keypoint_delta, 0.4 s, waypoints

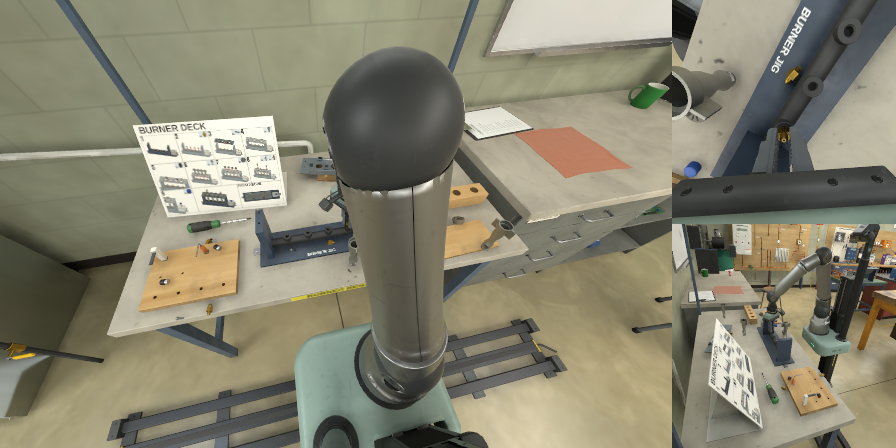R 39 558 432, 0 100 0, -74 0 68, 13. Base. Camera 636, 0 80 60, 100 0 0

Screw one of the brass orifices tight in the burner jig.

R500500499475500502524499498
